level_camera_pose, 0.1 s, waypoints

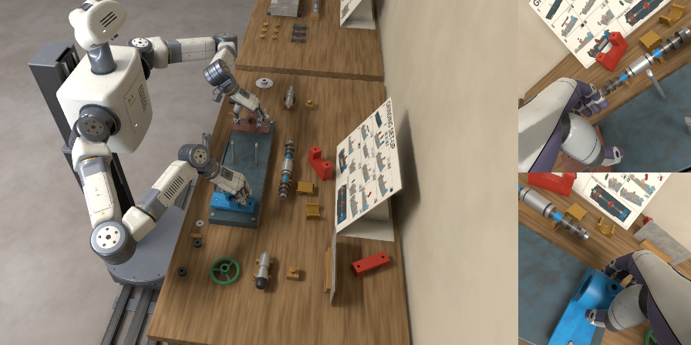R -82 1039 860, 1 100 8, 99 0 -13, 40, tips 20 21 126, 26 76 127, 3 76 125, -12 49 111, -28 90 109. L -40 990 1154, 0 100 0, -99 0 14, 59, tips 15 -10 125, 21 -84 126, 4 -84 125, -12 -85 121, -28 -87 109. Base. Camera 1145, 0 74 68, 100 0 0
R480760465501600508599500487040t500500500i500500500m500500500r500500500l500500500 L490748538500600500401500514059t500500500i500500500m500500500r500500500l500500500 B500500500

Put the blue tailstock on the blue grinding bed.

R479762465500600507599501488025t500535489i498483497m500484495r500498499l501500500 L490747538500600499401500514059r499500500
